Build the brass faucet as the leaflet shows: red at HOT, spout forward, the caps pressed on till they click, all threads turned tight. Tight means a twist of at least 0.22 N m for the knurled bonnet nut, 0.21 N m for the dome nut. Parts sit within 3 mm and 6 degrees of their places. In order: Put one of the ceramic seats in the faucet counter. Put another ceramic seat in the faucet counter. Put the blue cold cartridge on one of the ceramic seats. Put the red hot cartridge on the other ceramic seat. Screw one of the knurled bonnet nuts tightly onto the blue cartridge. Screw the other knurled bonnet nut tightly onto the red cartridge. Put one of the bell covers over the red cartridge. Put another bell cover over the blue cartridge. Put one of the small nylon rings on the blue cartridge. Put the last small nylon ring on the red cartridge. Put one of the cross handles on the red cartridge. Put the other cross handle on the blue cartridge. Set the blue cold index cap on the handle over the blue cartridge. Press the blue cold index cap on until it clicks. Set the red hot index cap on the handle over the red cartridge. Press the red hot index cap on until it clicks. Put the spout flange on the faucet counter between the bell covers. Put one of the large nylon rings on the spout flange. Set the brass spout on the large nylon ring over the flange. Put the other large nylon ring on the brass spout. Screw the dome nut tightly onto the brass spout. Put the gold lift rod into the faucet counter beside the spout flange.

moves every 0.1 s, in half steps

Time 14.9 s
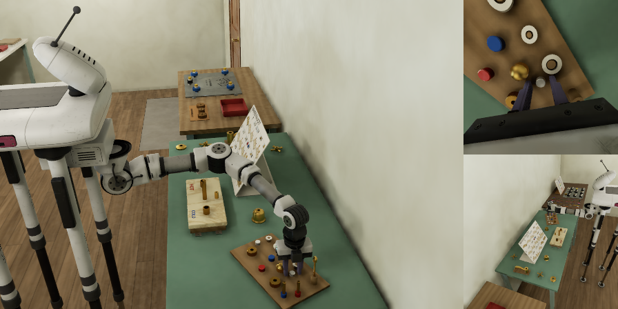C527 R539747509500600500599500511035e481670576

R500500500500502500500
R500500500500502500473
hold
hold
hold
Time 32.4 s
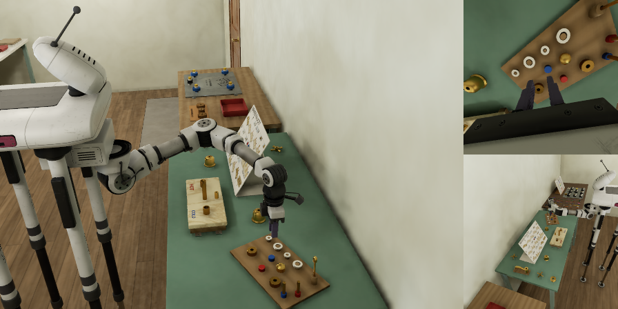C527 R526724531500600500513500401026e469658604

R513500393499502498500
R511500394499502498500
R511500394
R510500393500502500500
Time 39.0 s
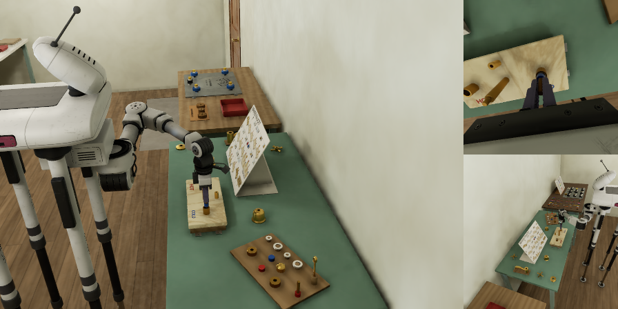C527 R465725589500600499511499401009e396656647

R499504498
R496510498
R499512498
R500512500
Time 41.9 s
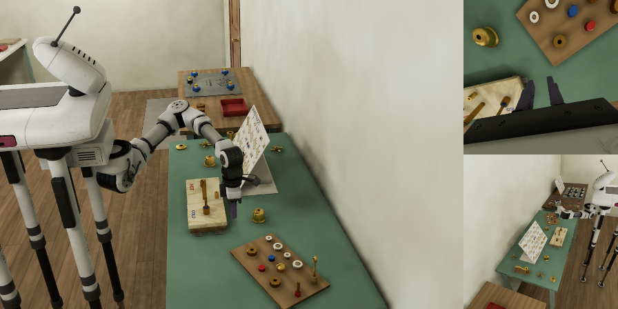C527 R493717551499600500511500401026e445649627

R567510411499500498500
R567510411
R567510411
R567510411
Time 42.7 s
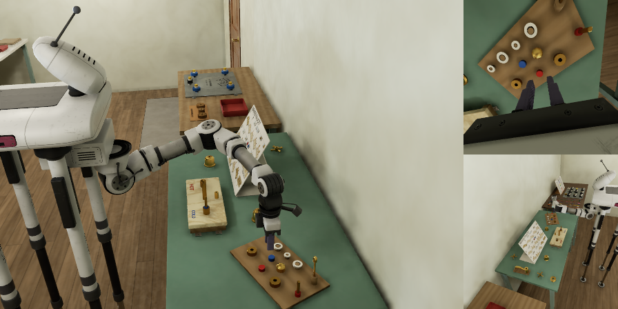C527 R522721513499600500511500401026e475656589

R568510413
R567510414
R561510423
R553512433
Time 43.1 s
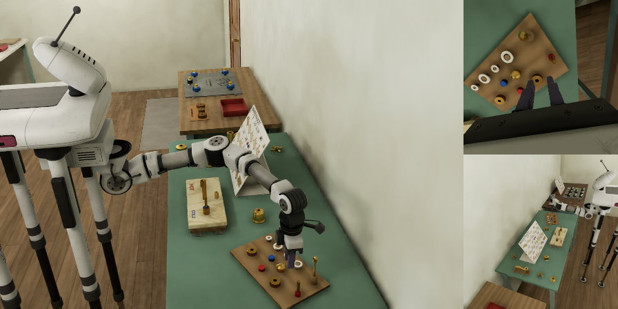C527 R536723494499600500511500401026e481661566

R538518456
R521520478
R508514494
hold
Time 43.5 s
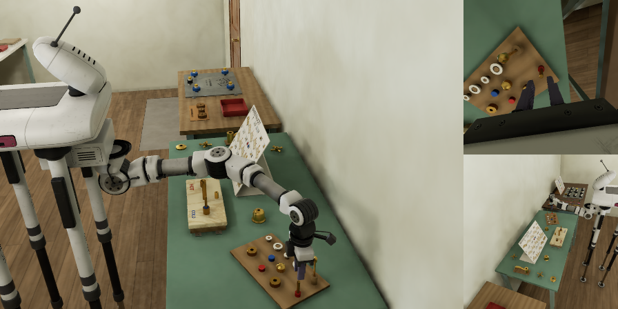C527 R541727487500600500511500401026e482664556

R501500502
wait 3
R500500500
hold
hold
R500526500
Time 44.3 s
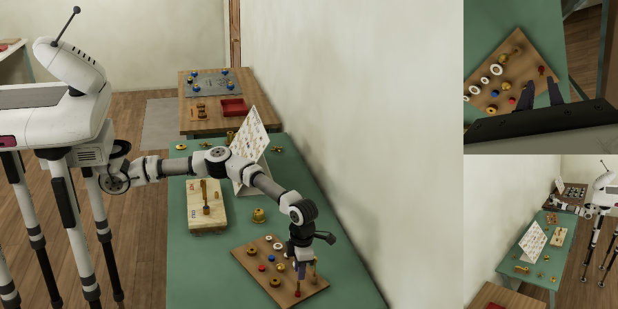C527 R541727488500600499511499401026e482664556

R499552498
R499562498
R499558498
R498544501
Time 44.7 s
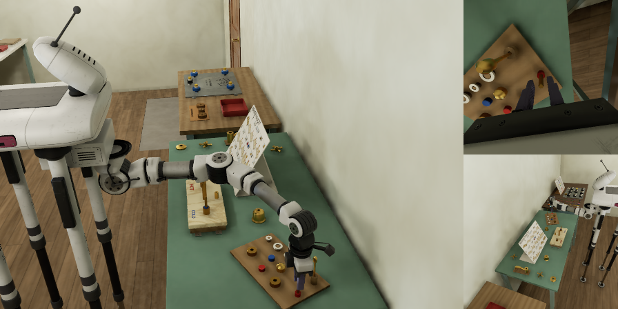C527 R541739487500600499511499401026e482670556

R500528500
R500514500
hold
R500500500
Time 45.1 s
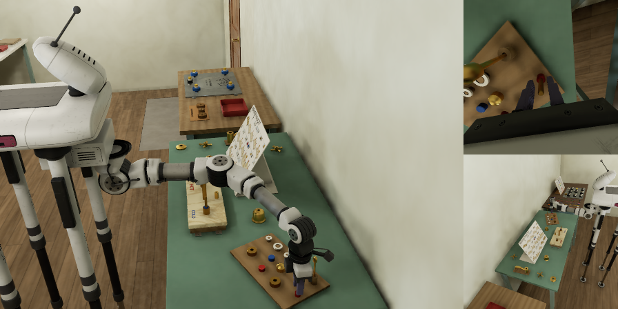C527 R541743487500600499511499401026e483672556

R500498500500500500474
hold
R500500500
hold
hold
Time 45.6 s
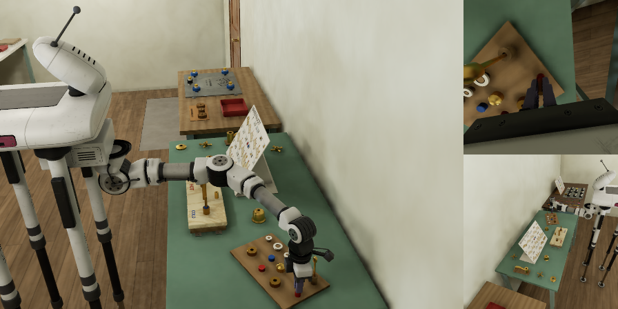C527 R541742487500600499511499401009e483672556

hold
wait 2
R496476505
R489454515
R472450540
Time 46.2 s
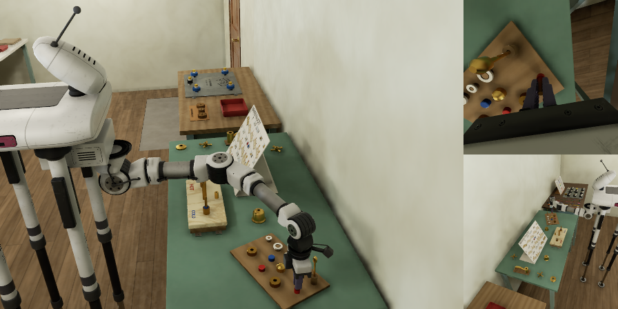C527 R540738489500600499511499401009e482669558

R454464564
R445478578
R440486581
R438488583e471470598
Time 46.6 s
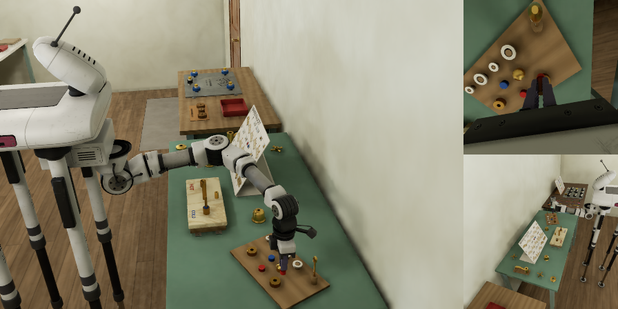C527 R529732504501600499511499401009e479663579

R438488583
R440490581
R440490581
R440488581
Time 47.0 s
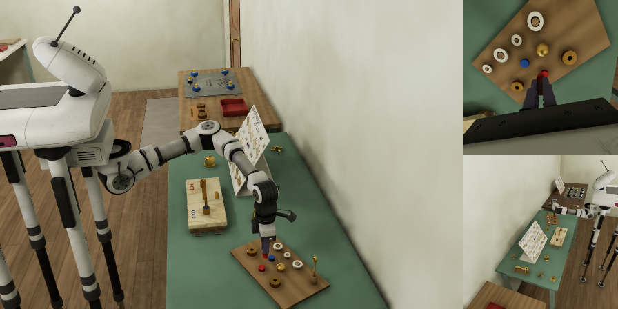C527 R516730521501600499511499401009e471657599

R440490581
R446492572
R455492561
R468494545
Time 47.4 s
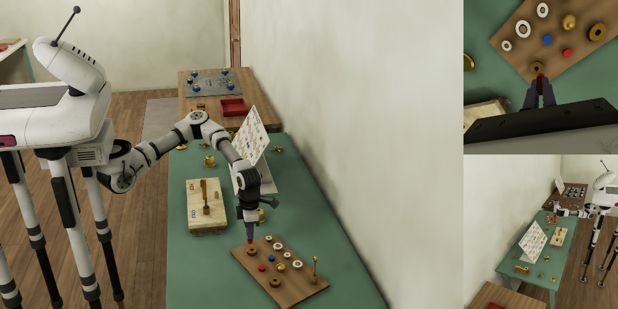C527 R504728537501600499511499401009e460654615

R478496528
R489498512
hold
hold
hold
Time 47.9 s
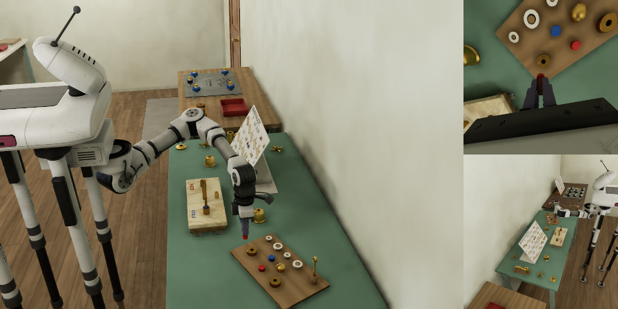C527 R501727540500600499511499401009e457653618

B500501500
B500507500
B500514501
B501522502
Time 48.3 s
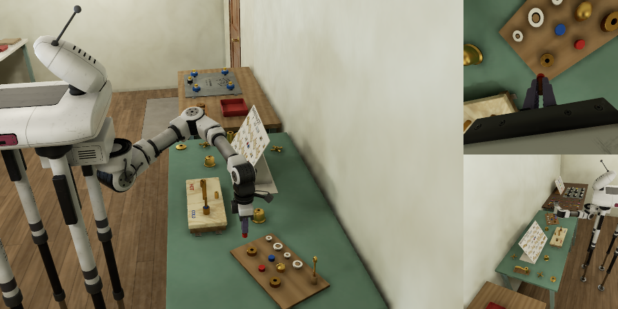C527 R501727544500600499511499401009e457653621

B501528502
B501534502
B501537502
B502539503
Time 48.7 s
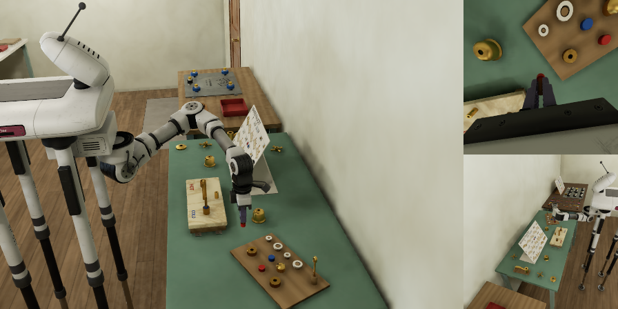C527 R500727560500600499512499401009e455653635

B502539503
B502538503
B501536502
B501532502
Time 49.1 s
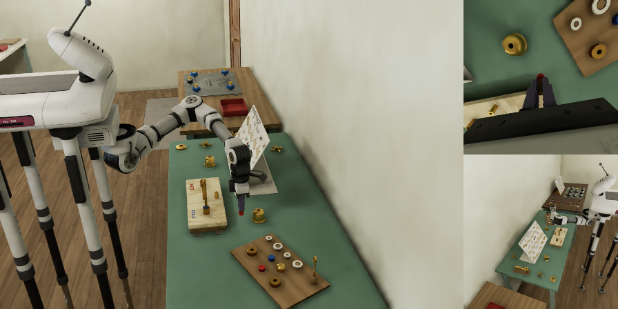C527 R499727578500600499512499401009e453653653

B501527502
B501520502
B500513501
hold
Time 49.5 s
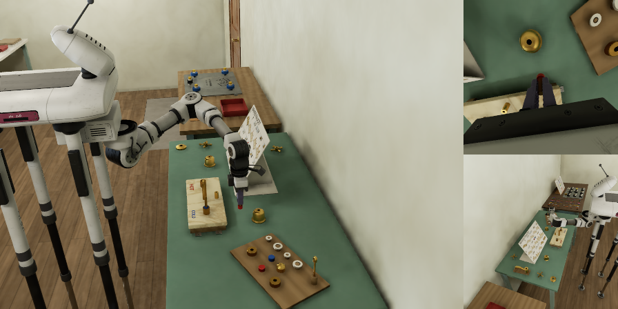C527 R498727587500600499513499401009e452653663

hold
hold
hold
hold
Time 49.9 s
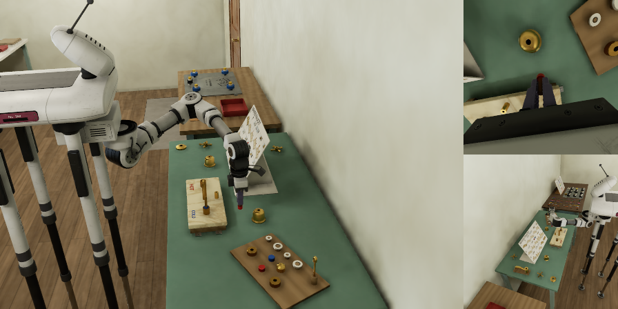C527 R498727586500600499513499401009e452653663

R489478515
R476460532
R455466558
R440486579
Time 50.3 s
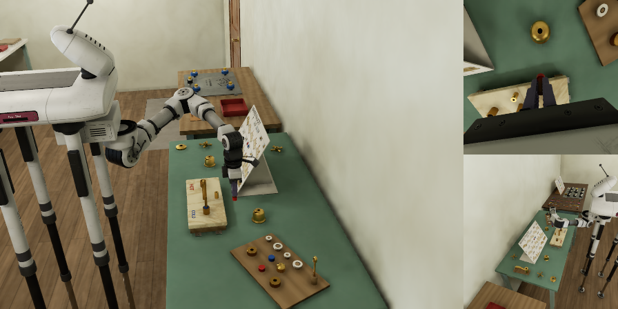C527 R491721595501600499513499401009e445650668

R433498589
R431502590
R431502590
R431502590
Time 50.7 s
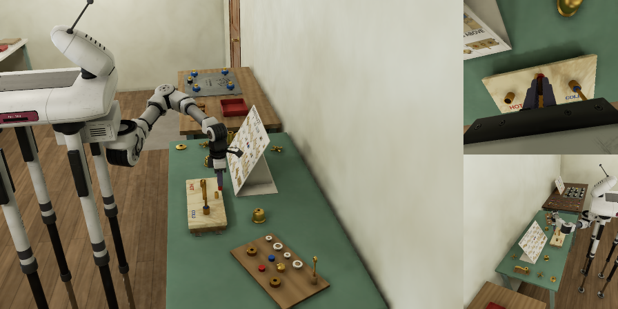C527 R477721614501600499513499401009e422650682

R431502590
R433502589
R438502583
R446506570500502503500
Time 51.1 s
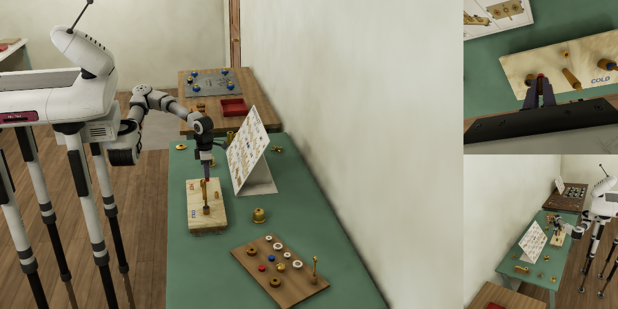C527 R463722633501600499513499401009e396652689

R465514547
R481520525
R492514510
hold
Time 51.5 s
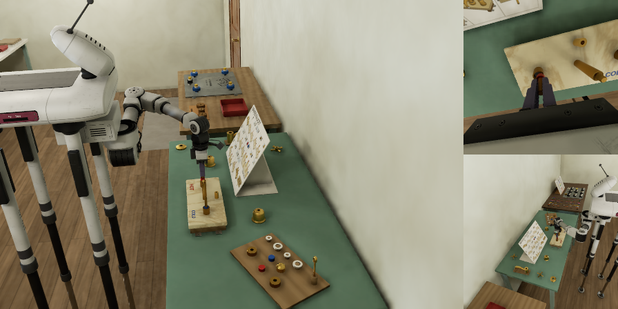C527 R459725638500600499512499401009e386654690

hold
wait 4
R501502504
R501504509
R500506507
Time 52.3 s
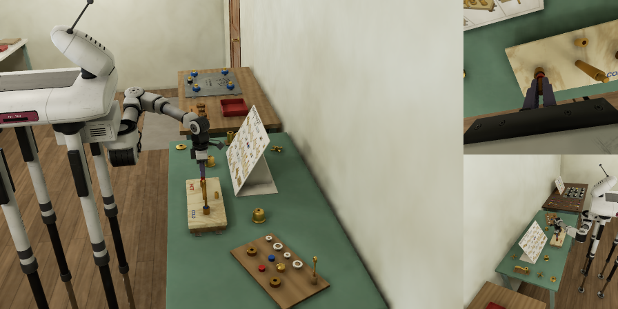C527 R459725638500600499512499401009e386654690

R501510504
R501512502
R500512500
R500512500
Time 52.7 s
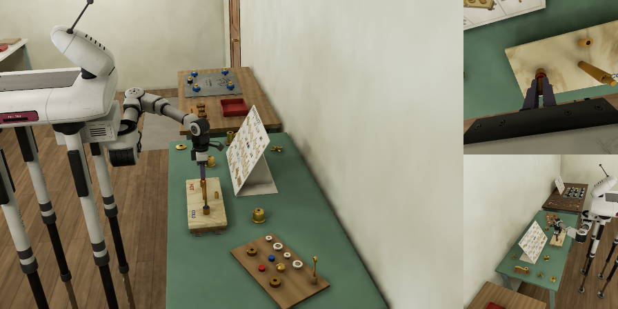C527 R459727639500600499512499401009e386656690

R500512500
hold
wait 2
R500500500500500500513
hold
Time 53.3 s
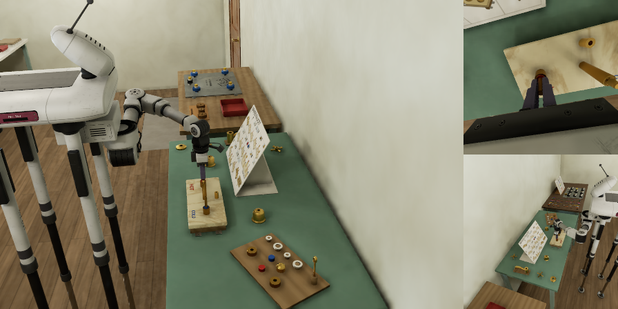C527 R459729639500600499512499401009e386656691

hold
hold
hold
hold
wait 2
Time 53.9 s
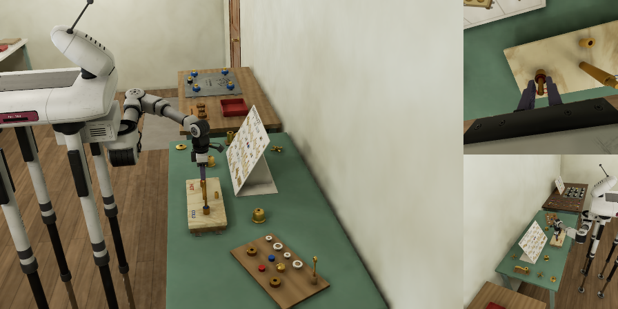C527 R459729639500600499512499401022e386656691

R500472500
R500440497500498500530
R507420483502494499500
R518420463500490500500
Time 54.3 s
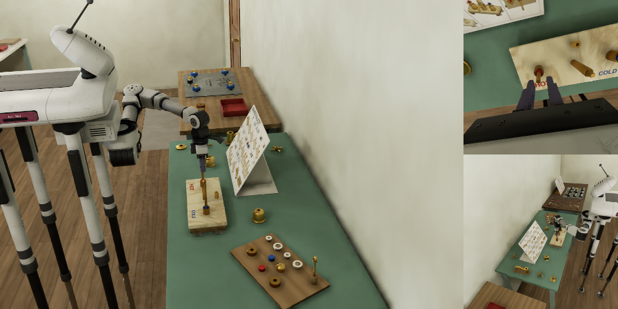C527 R460716636500600499515499401032e386651689

R531446437500486500500
R542478414500484500500e600482489
R547502403500484500500e620504487
R547514401500482500500e622504478
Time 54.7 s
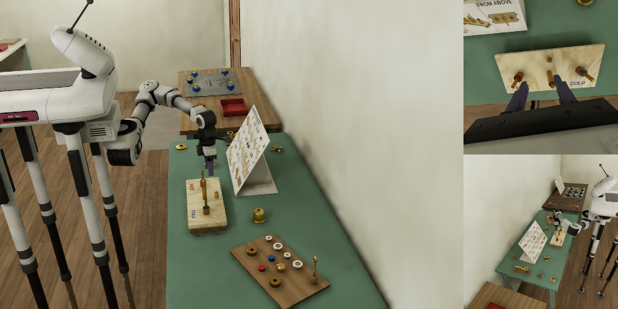C527 R469712618500600499526499404052e405646686

R546518402499482498500e617492462
R546518402499484498500
R547518401499484498500e615512448
R549518402499482498500e612532448
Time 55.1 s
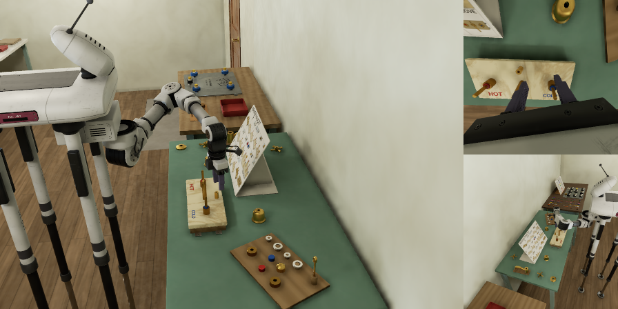C527 R479716597500600499539499408052e431646677

R547518403499482498500e603524438
R545518405500484500500
R546518402500484500500
R546516402499482498500
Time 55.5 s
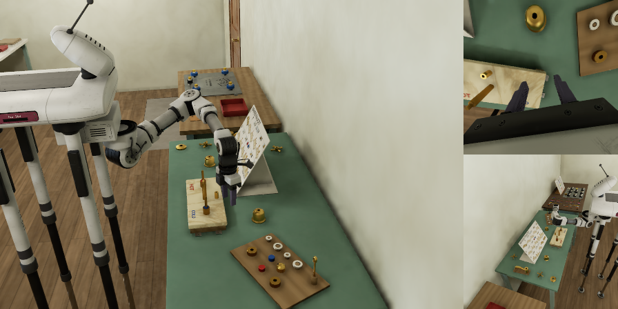C527 R488719579500600500549500413052e452649661

R546518402499482498500
R547518403499484498500
R547518403499484498500
R544516403499484498500
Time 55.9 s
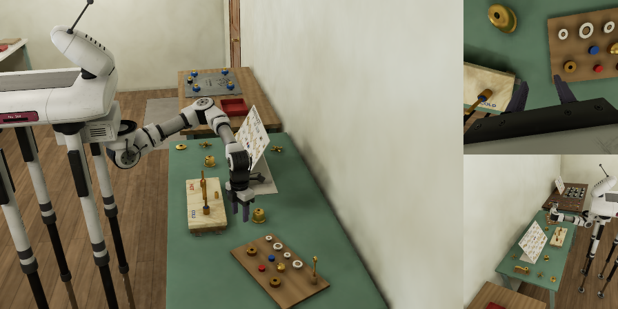C527 R499724555500600499561500421052e466652642

R544516403499484498500
R547516403499484498500
R547518403499482498500
R547518403499482498500
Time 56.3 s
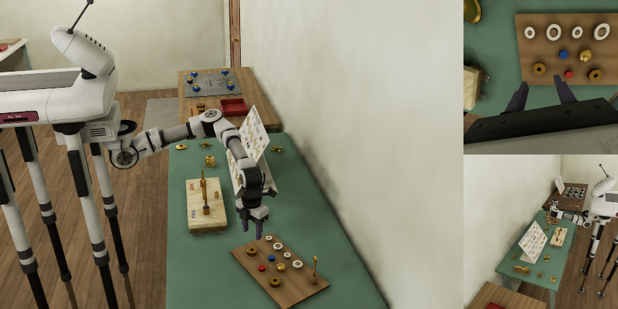C527 R508728534500600499571499429052e475656621

R547518403499484498500
R547518403499484498500
R545518405499484498500
R544518406500484500500
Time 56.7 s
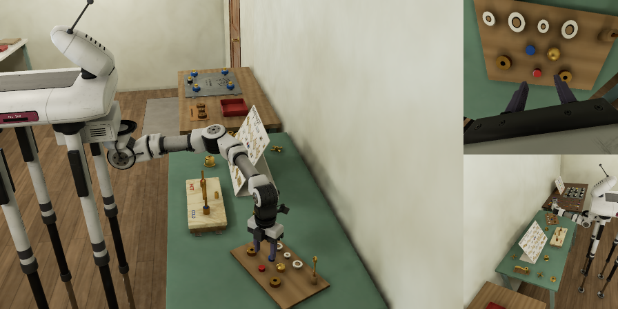C527 R518731513500600500579500438052e478662597

R542516414500484500500
R537518428499486498500
R525520453499490498500
R514522475
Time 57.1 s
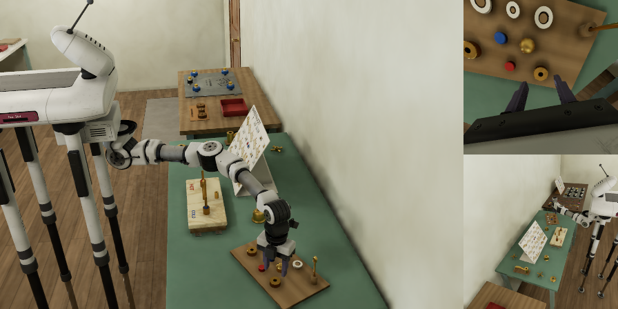C527 R524735500500600500584500445052e475668575

R507514493499498498500
hold
hold
hold
hold
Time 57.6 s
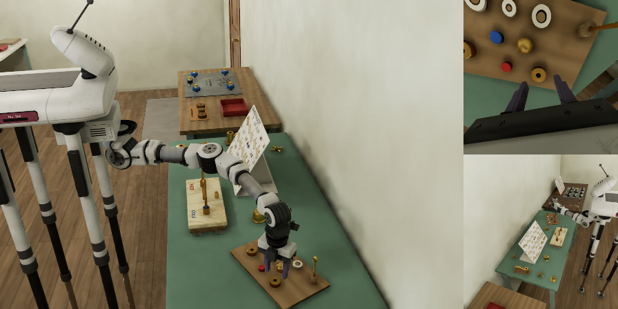C527 R525737499501600499584499446052e474670574

hold
hold
R498520504
R497540507
R497546507
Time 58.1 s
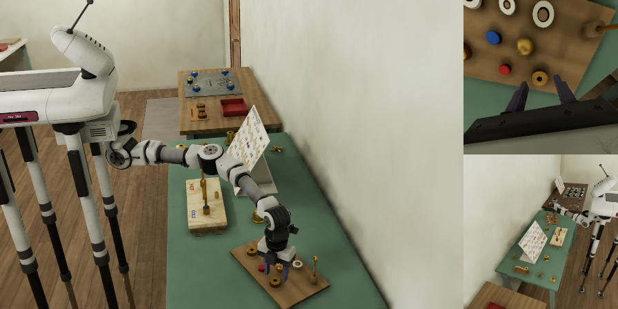C527 R525742500501600499584499446052e475671575

R498540504
R498530501
R500520500
R500510500
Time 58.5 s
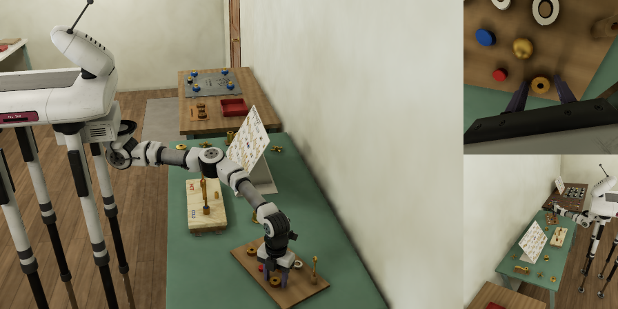C527 R524748500501600499584499446052e475675575

hold
hold
R500500500498500501472
hold
hold
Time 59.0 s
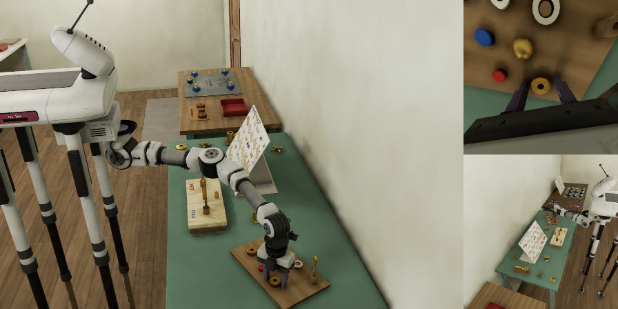C527 R524748501500600499584499446052e475675576

hold
hold
hold
hold
hold
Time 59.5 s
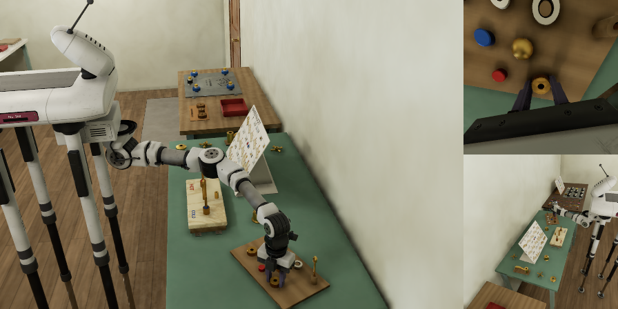C527 R524748500500600499584499446035e475675576

R496476505500494500500
R493450515500486500500
R485442538500476500500
R475450562500468500500
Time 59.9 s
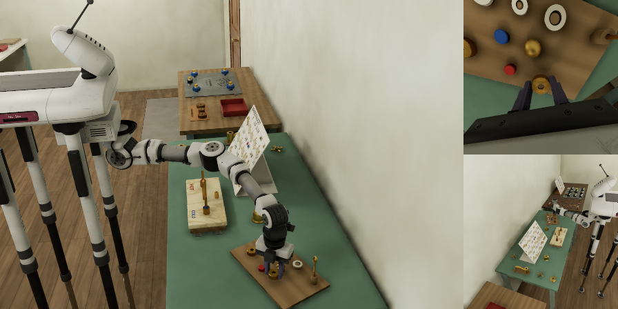C527 R523740504501600499589499455035e477670582

R469460578500464500500
R465466583501464502500
R465468583501462502500
R465470583501462502500
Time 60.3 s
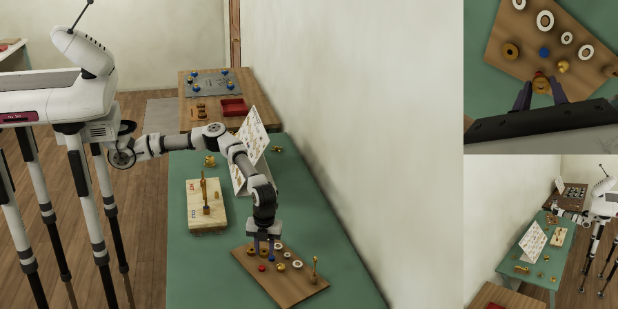C527 R516732521501600499598499480035e478661603

R464470584500462503500
R463472582500464503500e479456585
R460474582500464500500e474456582
R456474580500462500500
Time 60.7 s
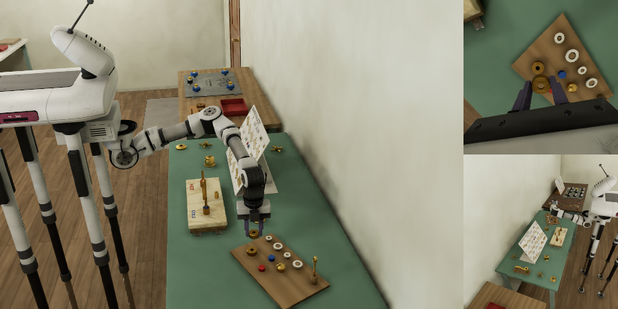C527 R508726539501600499600499507035e474652622

R455474578501462502500
R452476578501462502500e466482580
R448480576501464502500e464498584
R445482575498464501500e459498580
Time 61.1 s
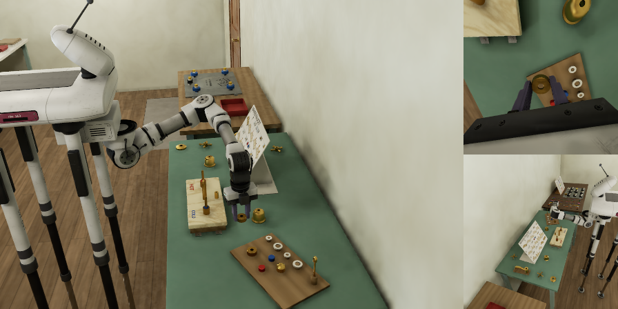C527 R498722553501600499595500532035e466647639

R441482573500464503500e457510582
R439482570501462502500e454506577
R437486566500462500500
R436488565500464500500
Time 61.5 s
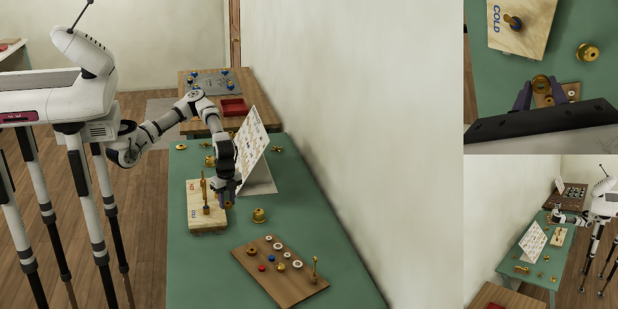C527 R484718571501600499581500559035e455647656

R433490564501464502500e439500567
R434490563501464502500e441520566
R441492559501466502500e439514560
R450496550501472502500e441500549
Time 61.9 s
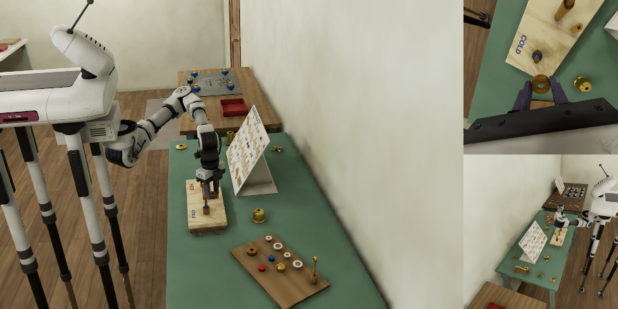C527 R470715584501600499562500578035e442648670

R465506534501480502500e459498532
R483514517500488500500e479502515
R495512506e493502505
R498504501
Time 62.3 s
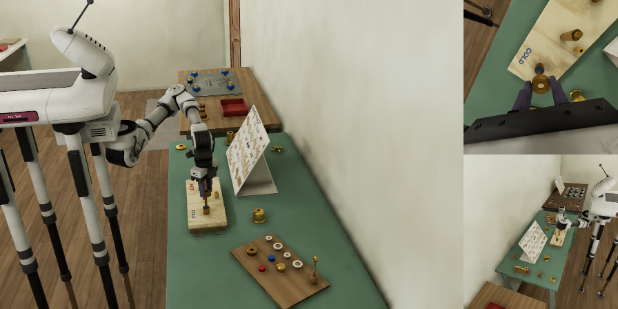C527 R465717589501600499554500584035e436648674

hold
hold
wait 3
R496502501
R493506500
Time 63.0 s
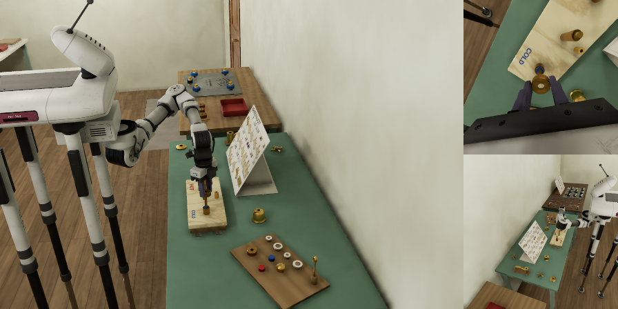C527 R465718589501600499554500584035e436648674

R494518499
R497528500
R500526500
R500520500
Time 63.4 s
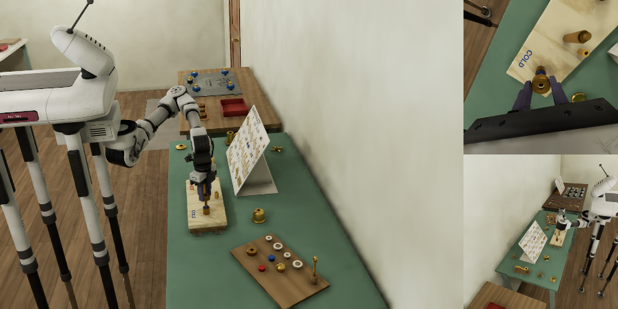C527 R464722589500600499554500584035e437650674

R500524500
R500534500
R500538500
R500534500
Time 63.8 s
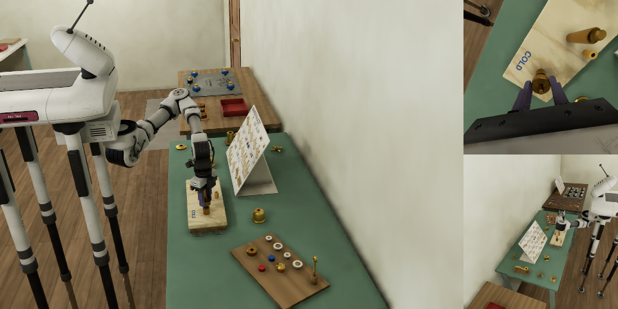C527 R464729589500600499554500584035e439653674

R500524500
R500514500500492500500
R501506502500454500500
R501504502500412500500
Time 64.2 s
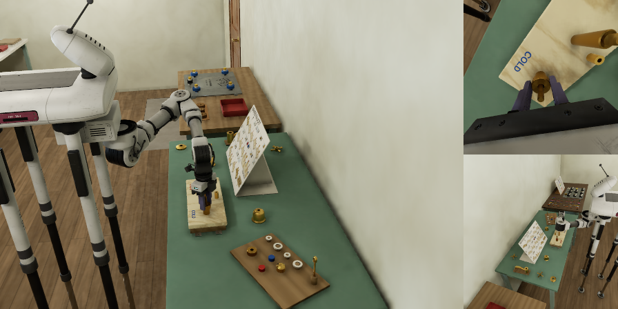C527 R464732589500600499542501591035e439654674

R500502500500392500500
R500500500500388500500
R499500498500388500500
R502498499500390500500
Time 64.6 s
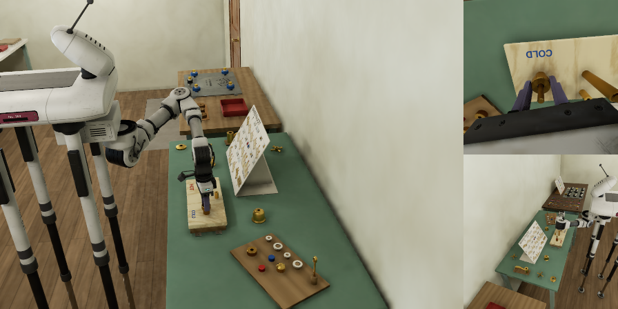C527 R464733589500600499473501596035e439650673

R502498499500388500500e501486494
R504498499500384500500
R504498499500386500500
R503500500500394500500
